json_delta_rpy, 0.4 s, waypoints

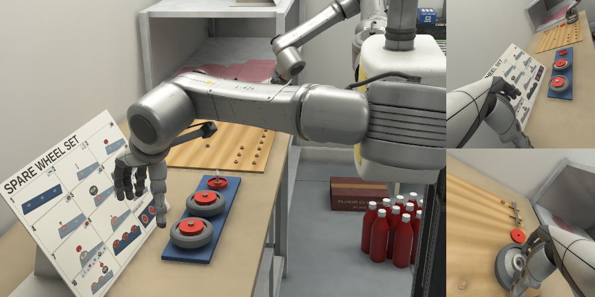R 437 -557 38, 2 -1 -100, 86 -51 2, 25, tips 15 22 122, 17 80 124, 7 47 80, -11 44 71. L 501 442 231, 0 0 -100, -71 70 0, 104, tips 9 10 133, 25 -112 135, 6 -113 135, -11 -113 131. Base. Camera 186 1227 708, 20 -89 -41, -98 -20 -4

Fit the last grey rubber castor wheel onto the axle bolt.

{"right": {"position": {"x": -0.5, "y": 1.1, "z": -6.7}, "rotation": {"roll": 0.2, "pitch": 0.0, "yaw": 0.8}, "grip": 0.25, "thumb": {"thumb_x": -0.4, "thumb_y": -0.1, "thumb_z": 0.0}, "index": {"index_x": -1.0, "index_y": 0.5, "index_z": -0.4}, "middle": {"middle_x": 0.0, "middle_y": 0.0, "middle_z": 0.1}, "ring": {"ring_x": 0.0, "ring_y": -0.1, "ring_z": -0.7}}, "left": {"position": {"x": -0.6, "y": 0.3, "z": 0.2}}, "base": {"forward": -0.2, "left": -0.3, "turn_left": 0.0}}
